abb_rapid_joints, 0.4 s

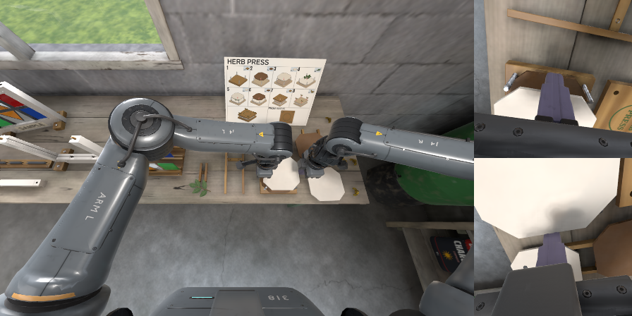R joints 100 51 -121 116 -67 -5 63, 407 -272 87, 0 -1 -100, 100 0 0, 0. L joints 93 -8 -110 84 -71 5 92, 407 -95 87, 0 1 -100, 100 0 0, 0. Torso joints 483. Base. Head 0 69. Camera 216 0 730, 37 0 -93, 0 -100 0
T_ROB_R: MoveAbsJ [99.9,50.7,-121.1,116.1,-67.0,-4.6,63.0], vmax, fine, tool0;
T_ROB_R: g_MoveTo 0.0;
T_ROB_L: MoveAbsJ [92.6,-8.4,-110.3,83.5,-70.5,4.7,92.3], vmax, fine, tool0;
T_ROB_L: g_MoveTo 0.0;
Set_torso [482.5];
Set_base [0.0,0.0,0.0];
Set_head [0.0,68.6];

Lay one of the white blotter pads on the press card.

T_ROB_R: MoveAbsJ [98.6,50.3,-121.1,115.4,-65.7,-5.1,62.4], vmax, fine, tool0;
T_ROB_L: MoveAbsJ [91.5,-8.5,-110.8,82.9,-69.4,3.9,91.8], vmax, fine, tool0;
Set_base [0.0,0.1,0.0];
Set_head [-0.2,68.5];
